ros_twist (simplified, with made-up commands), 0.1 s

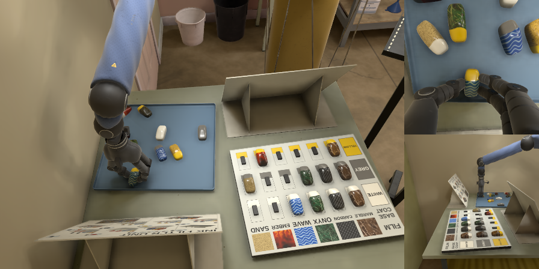R 825 -791 28, -1 0 -100, 11 99 0, 24, tips 0 -23 176, 15 23 178, -15 23 178. Base. Camera 1343 -518 886, -61 -4 -79, 2 100 -6

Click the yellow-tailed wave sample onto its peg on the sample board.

twist: {linear: {x: 0.003, y: 0.002, z: 0.028}, angular: {x: 0.00, y: 0.00, z: 0.00}}
gripper: {position: 0.008}
thumb: {thumb_x: 0.000, thumb_y: 0.000, thumb_z: 0.000}
index: {index_x: 0.000, index_y: -0.013, index_z: -0.002}
middle: {middle_x: 0.000, middle_y: -0.013, middle_z: -0.012}
cmd_vel: {linear: {x: 0.000, y: 0.000}, angular: {z: 0.00}}
